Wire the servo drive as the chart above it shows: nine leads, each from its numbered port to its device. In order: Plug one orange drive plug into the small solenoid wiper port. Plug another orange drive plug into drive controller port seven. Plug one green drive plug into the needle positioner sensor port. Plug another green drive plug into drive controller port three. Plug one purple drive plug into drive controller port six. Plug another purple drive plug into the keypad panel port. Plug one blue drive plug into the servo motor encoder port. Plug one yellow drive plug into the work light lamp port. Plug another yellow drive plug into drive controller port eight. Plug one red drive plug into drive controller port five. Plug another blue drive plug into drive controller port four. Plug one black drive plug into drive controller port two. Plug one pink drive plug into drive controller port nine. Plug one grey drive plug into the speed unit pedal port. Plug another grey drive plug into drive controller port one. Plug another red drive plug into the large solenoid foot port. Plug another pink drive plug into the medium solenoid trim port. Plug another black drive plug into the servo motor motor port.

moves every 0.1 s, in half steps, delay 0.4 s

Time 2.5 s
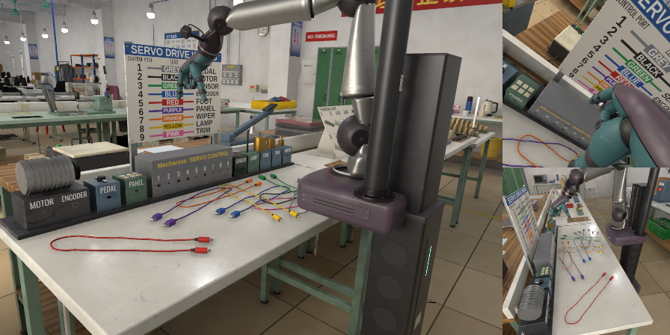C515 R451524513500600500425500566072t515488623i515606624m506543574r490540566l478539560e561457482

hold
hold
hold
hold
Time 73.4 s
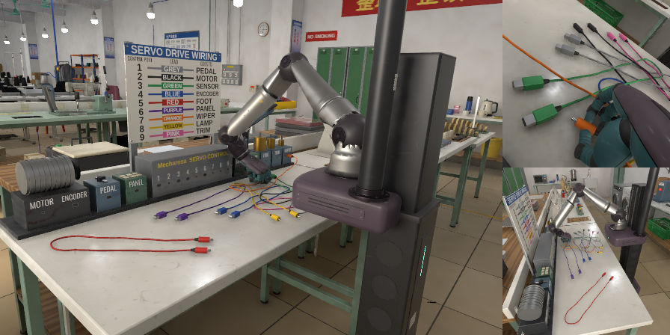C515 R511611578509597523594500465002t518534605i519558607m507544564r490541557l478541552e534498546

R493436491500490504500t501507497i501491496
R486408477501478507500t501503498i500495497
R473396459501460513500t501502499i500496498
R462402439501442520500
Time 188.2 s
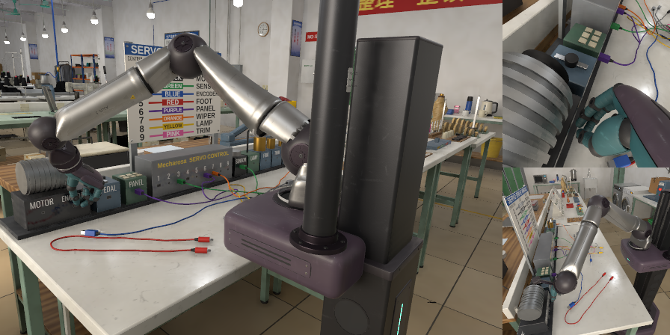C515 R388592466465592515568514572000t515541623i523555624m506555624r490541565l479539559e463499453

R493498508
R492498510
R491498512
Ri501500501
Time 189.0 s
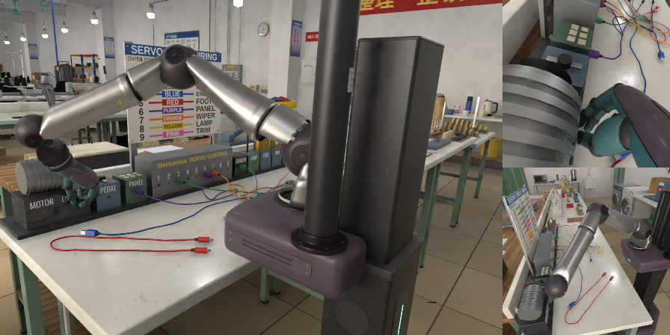C515 R386592467470594519579513559003t515538625i522555625m506556625r490540566l479539560e459504452

hold
R497500507503490503500i503501501
R503500503505482504500
R506498500504474506500
R509498499504472506500i502501500
R507498499
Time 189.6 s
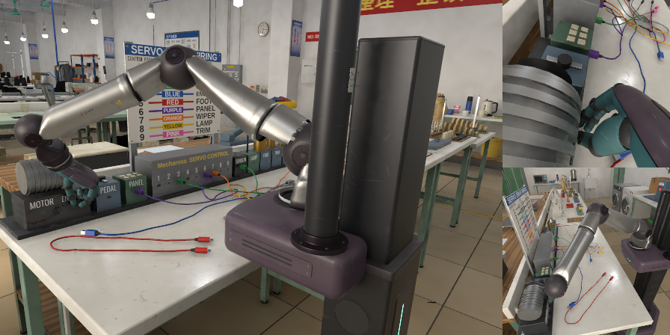C515 R386592466470594519580513559003t515538625i523555625m506556625r490540566l479539560e459504452

R504496500501488503500
R503496499i501501500
hold
hold
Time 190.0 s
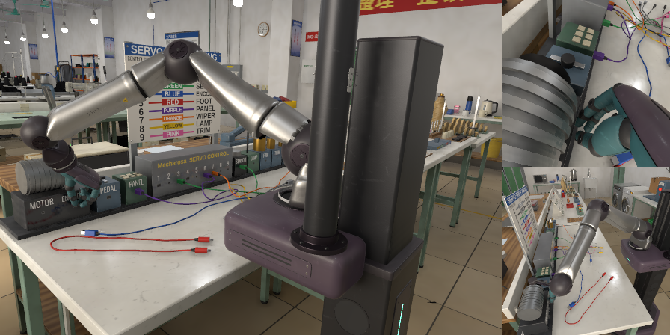C515 R387593466467593517572513568003t515538625i524555626m506556625r490540566l479539560e461501453

R501498503
R499498504t500495500i500505500m500505500
Rt500489500i499513500m500511500
Ri499515500
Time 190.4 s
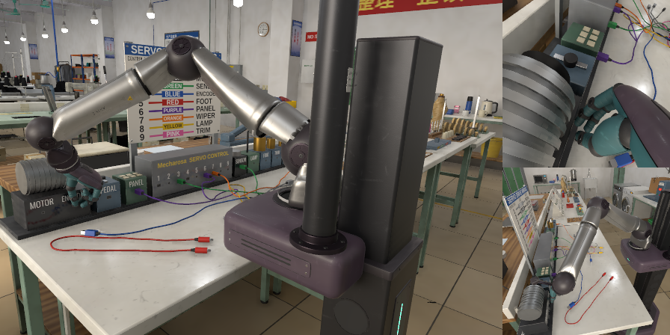C515 R387593466465592516569514571003t515538625i526556625m506556625r490540566l479539560e463499453

Ri499513500
Ri499508499
Ri499501500
R504496500i500496501
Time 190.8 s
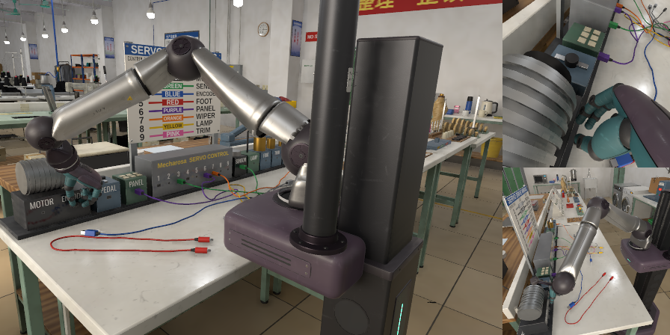C515 R387593466465592516569514571017t515531625i524563625m506563625r490540566l479539560e463499453

R505482498i500494501
R511464494501500498500
R523452481505496493500
R536448469510494487500
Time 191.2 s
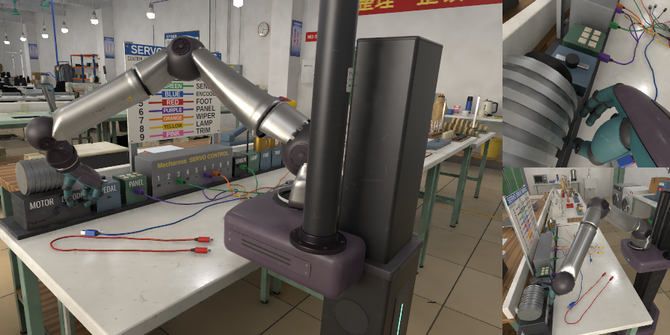C515 R387593466465592516569514571027t515527625i523571625m506567626r490540566l479539560e463499453

R542452461513492484500
R542460461515492484500
R531474471511494489500
R519486486
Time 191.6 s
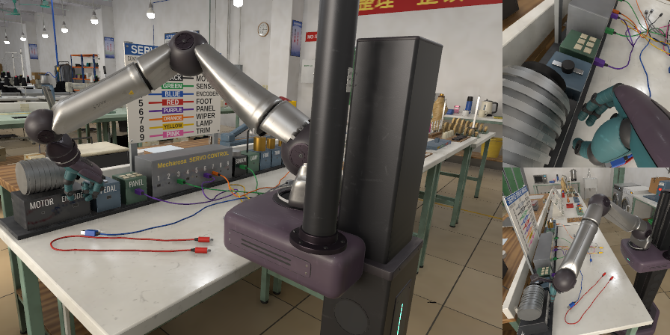C515 R390586464468593517568510573025t515527625i523567626m506567626r490540566l479539560e465495451

hold
R504498500501500498500
hold
hold
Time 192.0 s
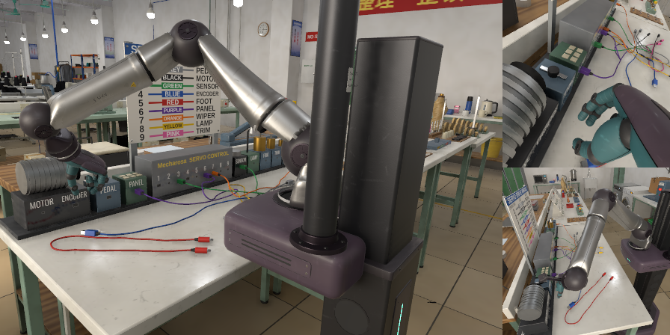C515 R395582459473594522566501575025t515527625i523567625m506567626r490540566l479539560e466492448

R514508493497486497500
R526518483496472494500
R542526471493454491500
R549532464492442488500
R554538461493436484500
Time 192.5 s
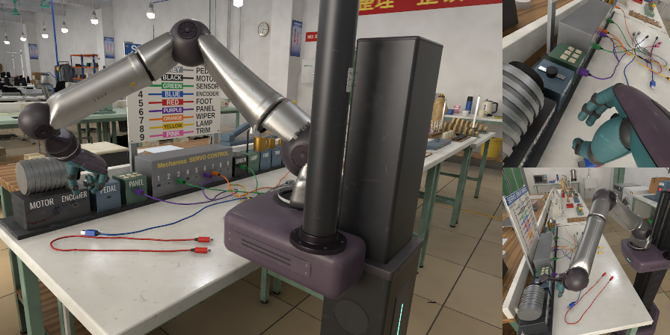C515 R395581459474594522565500576025t515527625i523567625m506567626r490540566l479539560e466491448

R554546461493436484500
R546554467495446485500
R536554474496458490500
R524540484499474493500
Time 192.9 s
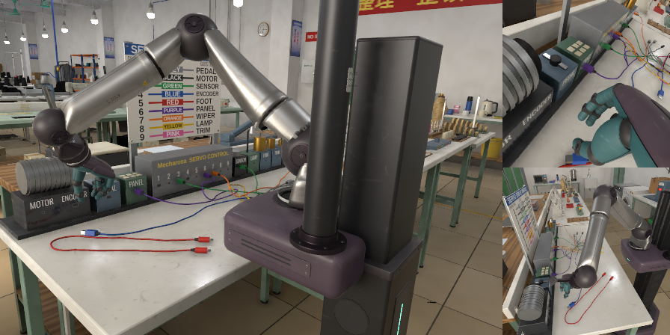C515 R400585455475596514548500588025t515527625i523567626m506567626r490540566l479539560e470487449

hold
hold
hold
hold
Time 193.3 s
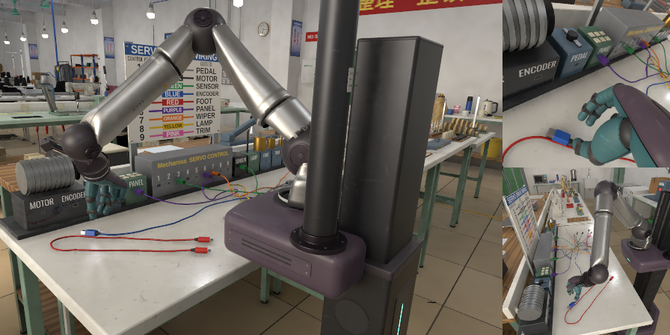C515 R408594449480598504517500598025t515527625i523567626m506567626r490540566l479539560e473485451

hold
hold
hold
R504496501500502500500
R504496501500506500500
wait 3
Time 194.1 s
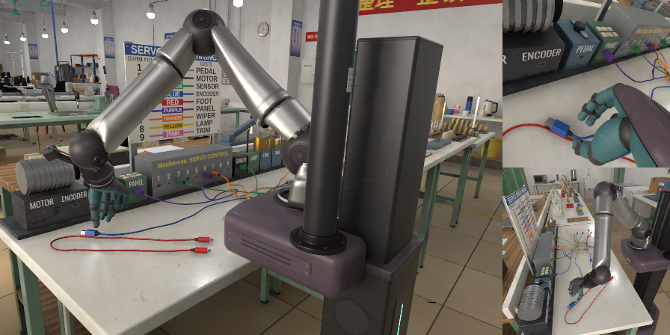C515 R409597448481598503512500599025t515527625i523567626m506567626r490540566l479539560e473485451

R482514508499502497500
R463528511498502495500
R461540512
R470540510499502497500
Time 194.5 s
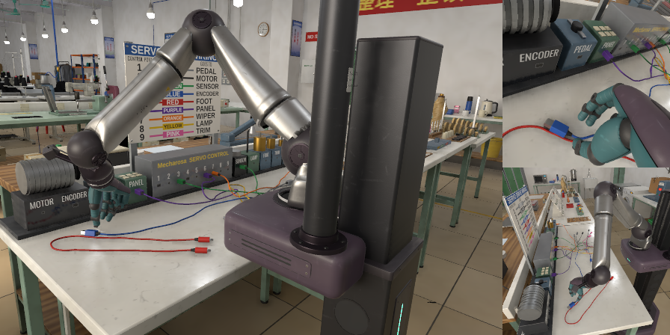C515 R409596448481598503514500599025t515527625i523567626m506567626r490540566l479539560e473486451

R486528509500506500500
R497514514500510500500
R503504519500516500500
R505500519500520500500
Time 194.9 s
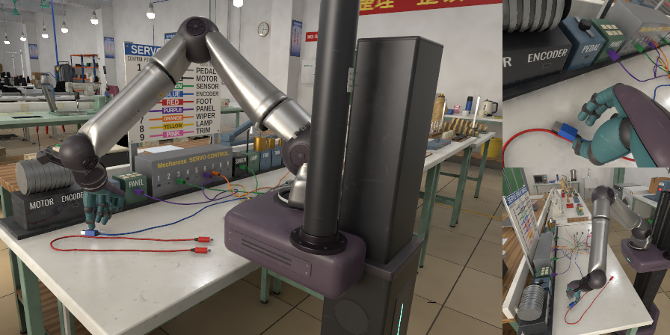C515 R404601449484599502515500599025t515527625i523567626m506567626r490540566l479539560e467492452

R505498515
hold
R503498503
hold
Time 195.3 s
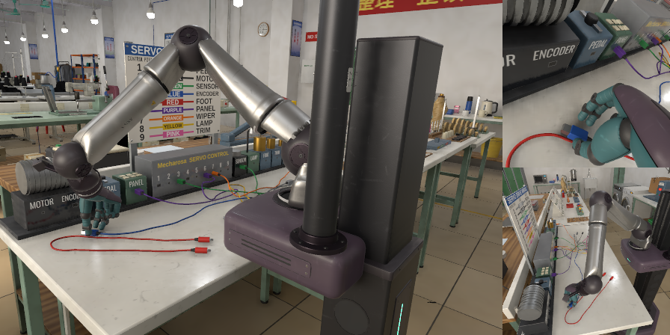C515 R403604451484599503520500598025t515527625i523567626m506567626r490540566l479539560e466494452

hold
hold
hold
hold
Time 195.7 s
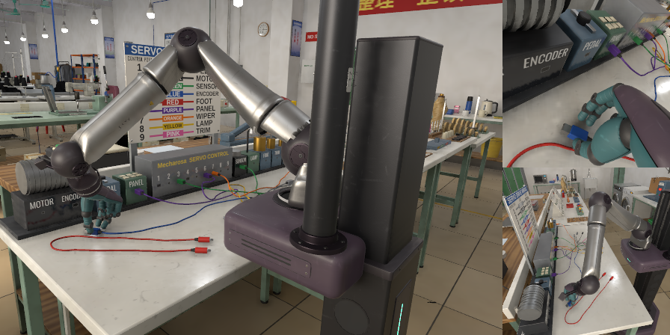C515 R403604453485599504526500596025t515527625i523567626m506567626r490540566l479539560e466495453

R503500499500498500500
R501502496500496500500
R501504496500494500500
R501506498
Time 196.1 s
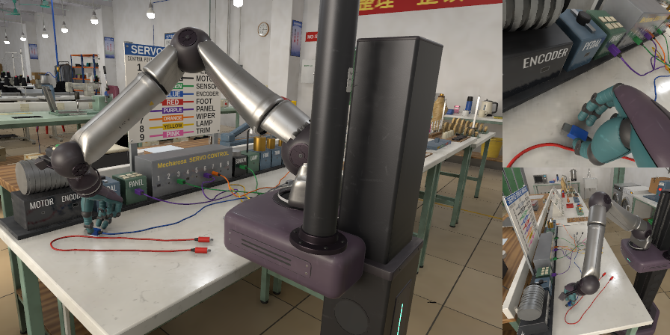C515 R403604453485599504526500596025t515527625i523567625m506567626r490540566l479539560e466495453

hold
R502502501
hold
Rt500506500i500495500m500495500
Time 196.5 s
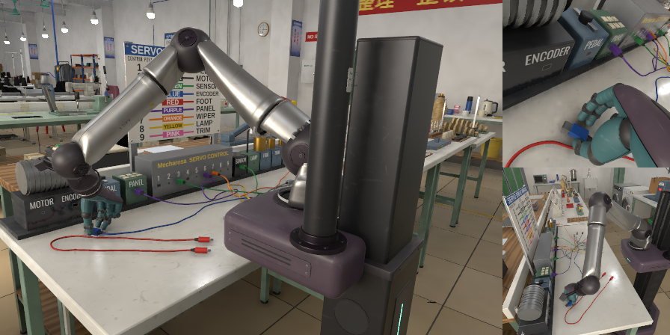C515 R403605453485599504524500597025t515527625i523567626m506567626r490540566l479539560e465495453

hold
Ri500494500m500494500
Rt500505500i500494500m500494500
Rt501510497i500495498m500495498l500500499
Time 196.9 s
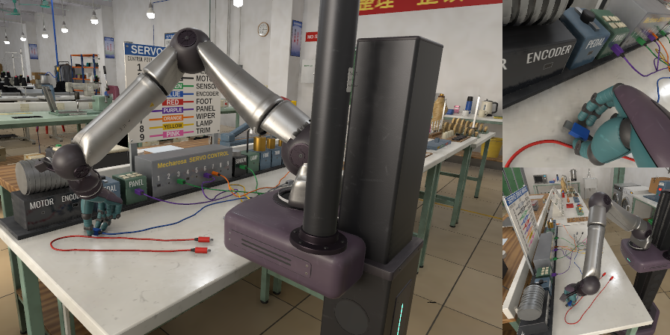C515 R403605453485599504524500597025t515527625i523566626m506567626r490540566l479539560e465495453

Rt503524491i498490496m499490495r500500497l500500498
Rt504530487i498487494m499488493l501500497
Rt503525489i498488495m499489494r500500497
Rt502525490i498486495m500488494r500500497l501501497
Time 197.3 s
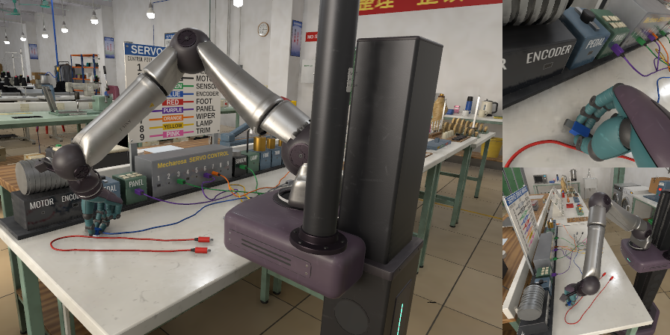C515 R403605453485599504524500597013t515532625i524560626m506560626r490540566l479539560e465495453

Rt502524490
Rt503525490r500500497l500500498
Rt503524490i498487495r500500497l500500498
Rt503523491i498488496m498488495l500500498
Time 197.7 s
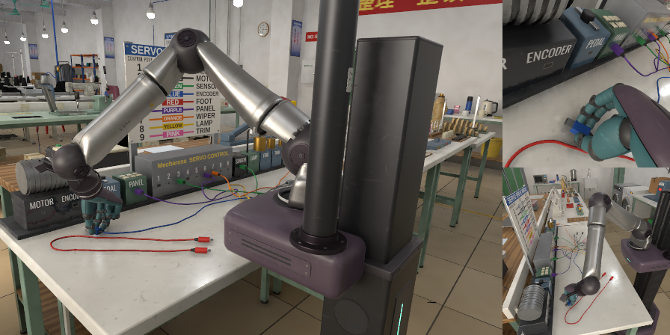C515 R403605453485599504524500597010t515535624i524560625m506560625r490540562l479539557e465495453

Rt502522491m498489495r499501498l500501498
R503494499t502521492i497489496r499501498
R503478499500502500500l500501499
R503460499499508502500m500490495r500501499l500501499
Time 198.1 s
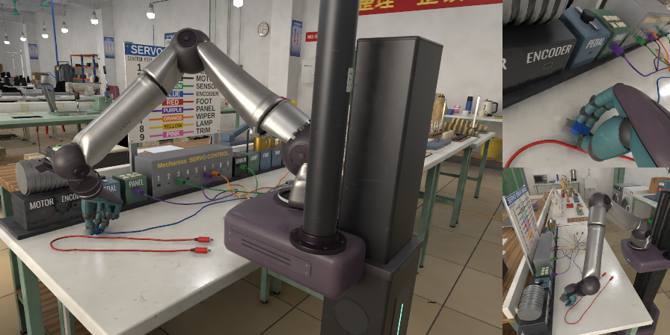C515 R403605453485599504524500597010t515534624i524560625m507560625r491540559l479540553e465495453

R503454497501522503500
R505456493501540503500r500501499l500501499
R506460490501554503500
R504460489501562503500
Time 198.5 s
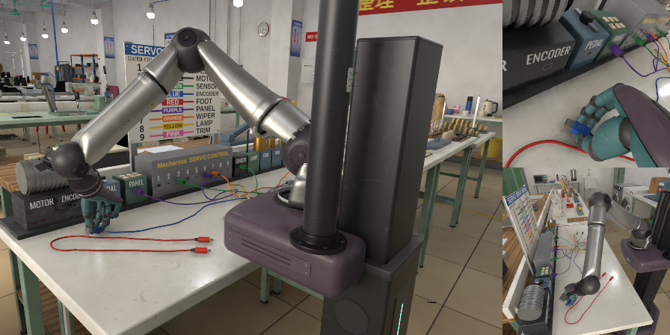C515 R403604453485599504524500597011t515534624i523560625m505560625r490541557l478541552e466495453

R506462490501556503500
R504466491501546503500
R505476493502530501500
R503486497
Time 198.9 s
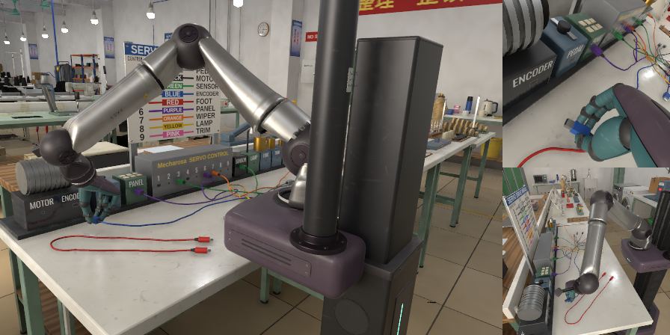C515 R404596452484598509549500587011t515535624i523560625m506560625r490542556l478542551e465493450

hold
hold
hold
hold
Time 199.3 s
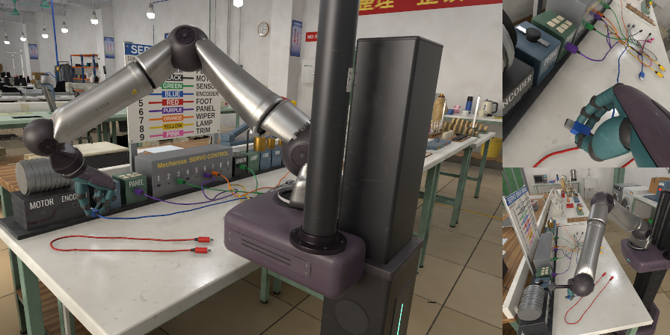C515 R404591450486598513566500575011t514535624i523560625m506560625r490542556l478542551e464494449

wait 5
R478504522499498502500
R455510542499496504500
R437514561499494504500
R433514566499494504500
R444510555
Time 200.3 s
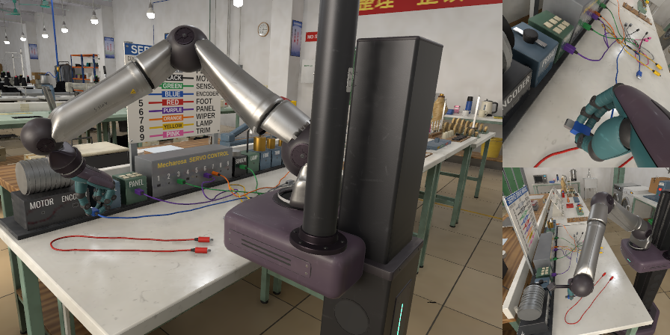C515 R404591451486598513567500575011t514535624i523560625m506560625r490542556l478542551e464494449

R460504540
R475500525499498502500
R485498516
R490498509
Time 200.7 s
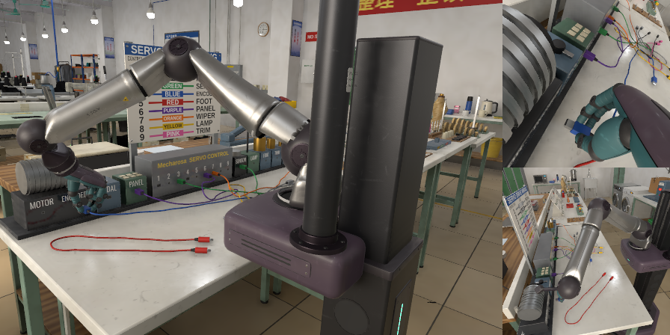C515 R392594461484598511564502577011t514535624i523560625m506560625r490542556l478542551e460501451

R493498508
R493498508
R493498508
R493498506t505521492i499488496m500488495r500501500
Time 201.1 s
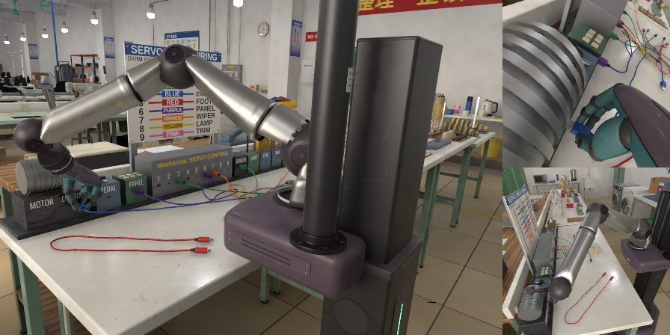C515 R389594464484598511564502577011t514535624i523560625m506560625r490542556l478542551e459504451

hold
hold
hold
hold
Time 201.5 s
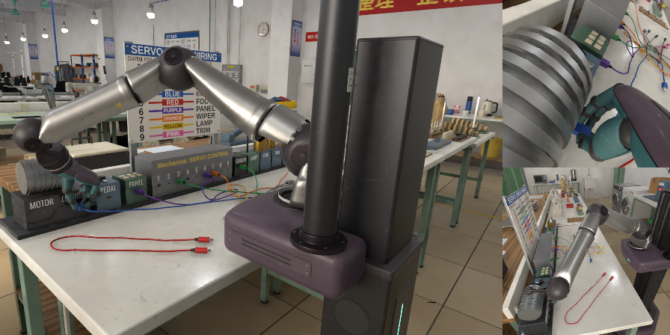C515 R388594465484598511564502577010t513535624i523560625m506561625r490542556l478542551e458505451

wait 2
Rt506522491m499487494
Rt507531486i497483493m498483492
Rt508532485
R495498502499514502500m499482492
R491498505499530502500
R490498509500538500500m500483492
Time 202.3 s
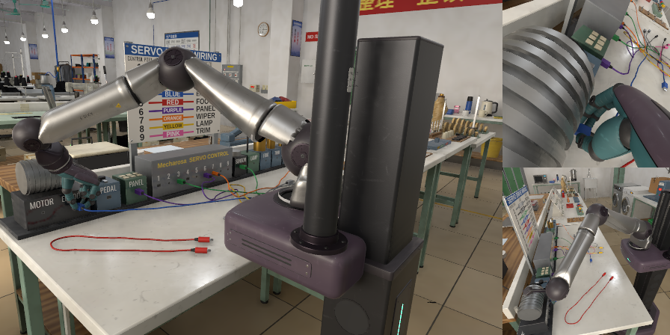C515 R388594465484598511564502577010t513535624i524560625m506561625r490543556l478542551e458505451

R487498510502534501500t508531486
R488498513502524501500
R488498514501514503500t510529487i496485494m500483492
R487498516t512528488
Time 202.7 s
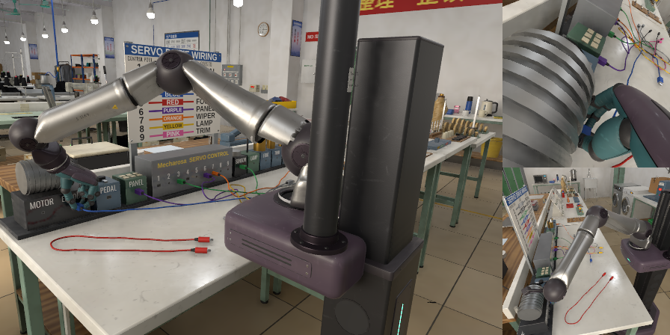C515 R387594465486598512572502569010t513535624i524559625m506561625r490543556l478542551e456509450

R486498518i497486494m500483492
hold
R491500512
Rt508528488i499487495m499485493
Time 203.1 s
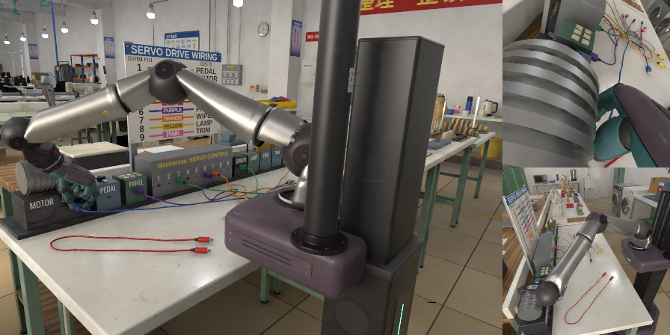C515 R386594466487598514579502561010t511535624i523559625m506561625r490543556l478542551e454513449

hold
hold
R497498507501490503500
R500498504501480503500
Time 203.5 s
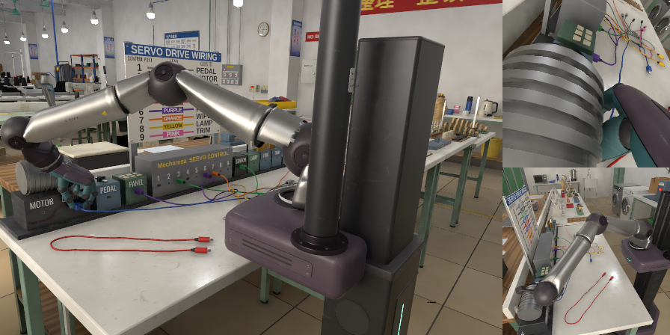C515 R385594466487598513579502561009t509536623i523558625m506561626r490543556l478542551e453514449

R506498500501472503500
R508498497501472503500e518462503
R507498499501478503500
hold
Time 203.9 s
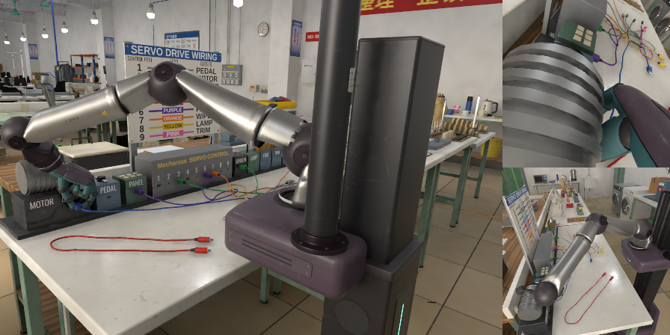C515 R385594466487598513577502564010t509536623i523559625m506562626r490543556l478542551e454512449

R504498500
hold
Rt504528487
hold
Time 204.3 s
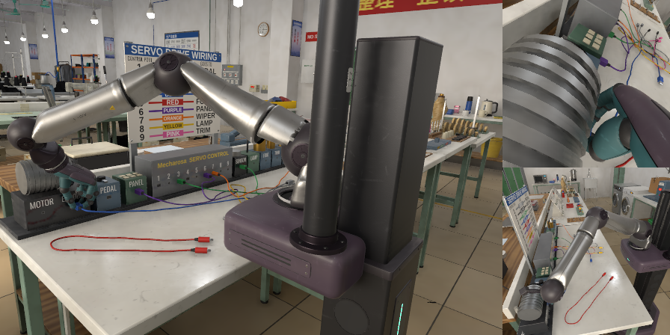C515 R386594466484598512569502572010t512535624i524559625m506561625r490543556l478542551e456508450

R502498501
R499498502
Rt501515495i499493497m500493497
Rt500500501i500500501m500499500
Rt500498500i500502500m500502500
Rt500496500i500504500m500504500
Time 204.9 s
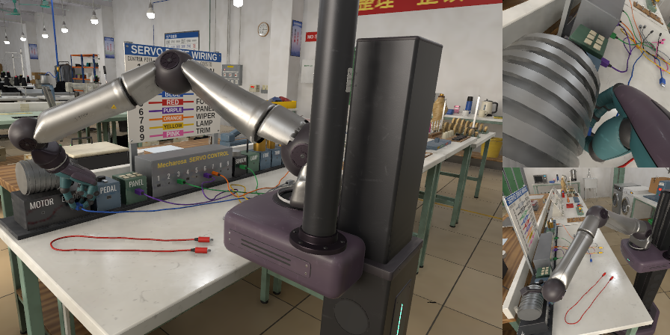C515 R386594466484598512568502573010t512535624i524559625m506561625r490543556l478542551e457507450

Rt501494499i500507499m500506499r500499502l500499501
Rt502494500i500507500r500500504l501497503
Rt502497500i500507500m500502500r500499503l500499504
Rr500498506l500499503
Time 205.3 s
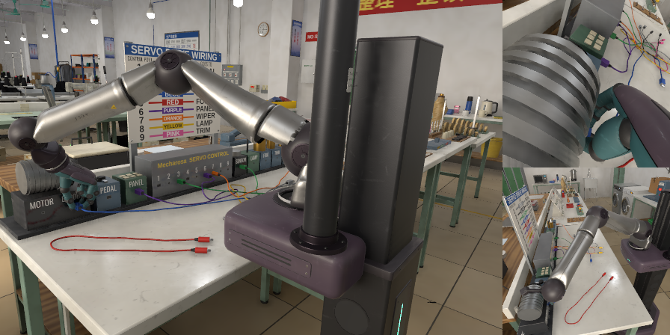C515 R386594466484598511568502573014t512533624i524561626m506563626r490543556l478542551e457507450

R504490500t501500500i501503500m500499500r500498505l500501504
R507474499i501502501r500499505l501499504
R518458488505500504500i501501501r500500502l501499504
R532448474512498509500r500500502
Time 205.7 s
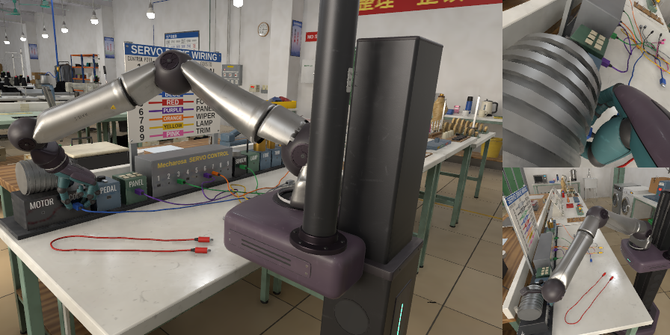C515 R386594466484598512568502574025t514527624i523567625m506567625r490542560l478540554e457507450

R543450461516496513500i500498500
R549456457517494516500i500497500
R544468466516496513500
hold
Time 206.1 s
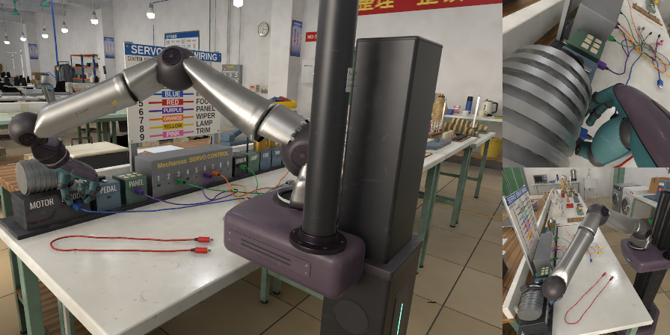C515 R388589465482597514568502574026t514527624i524570626m506567625r490540565l479539559e459502450

R514492491
hold
hold
hold
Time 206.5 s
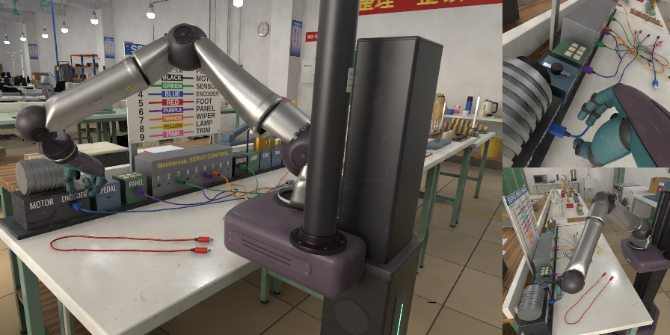C515 R394583459474594522566500576025t514527624i524567626m506567625r490540566l479539560e465492447

hold
R514486491
R525476480
R535468473
R535470473
R525478482
